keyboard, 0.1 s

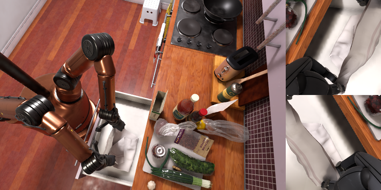R -149 942 2, -41 91 5, 91 41 -3, 1, tips 13 29 105, 17 43 106, 4 43 105, -10 38 102. L -109 933 174, -37 91 19, -81 -42 42, 0, tips 13 -32 105, 14 -45 106, 5 -38 53, -9 -36 47. Camera 1833, 5 93 37, 100 -6 0

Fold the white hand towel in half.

R> d5 r14 i1 l2 x1 L> d5 r18 s2 k1 e2 l2
